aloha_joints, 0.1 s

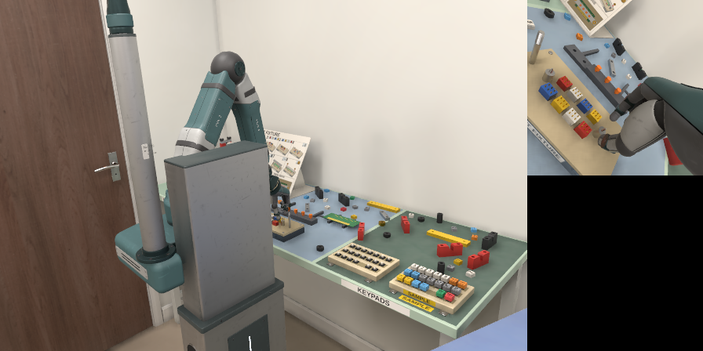R joints 80 28 140 -27 -1, 146 -421 938, 0 -5 -100, 18 -98 5, 15, tips 15 26 124, 15 67 125, 7 44 70. Torso joints 711. Base. Camera -859 516 1518, 73 -62 -30, -66 -75 -6
[1.403, 0.485, 2.436, -0.479, -0.010, 0.15, 0.015, 0.026, 0.124, 0.015, 0.067, 0.125, 0.007, 0.044, 0.070, 0.711, 0.000, 0.000, 0.000]

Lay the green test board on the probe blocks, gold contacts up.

[1.402, 0.434, 2.441, -0.433, -0.010, 0.15, 0.015, 0.026, 0.124, 0.015, 0.067, 0.125, 0.007, 0.044, 0.071, 0.711, 0.000, 0.000, 0.000]
